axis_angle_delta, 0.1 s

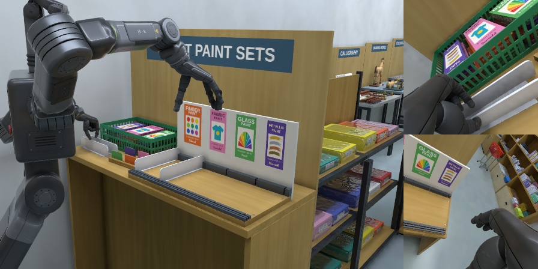R 381 -326 405, 0 0 -100, 100 0 0, 96, tips 15 -12 123, 21 106 124, 4 106 125, -13 107 122, -28 104 102. L 229 637 82, 10 4 -99, -92 -38 -10, 8, tips 15 -30 125, 16 -63 125, 6 -44 74, -10 -40 66, -22 -39 60. Base. Camera -48 -1308 613, 40 88 -26, 91 -41 2

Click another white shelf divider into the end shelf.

right position: 0.0 0.0 0.0
left position: 0.2 -0.1 0.0; gripper: 0.8; thumb: 0.0 0.0 0.0; index: 0.0 0.0 0.0; middle: 0.0 0.0 -0.1; ring: 0.0 0.0 0.0; little: 0.0 0.0 0.0
base: 0.0 0.0 0.0
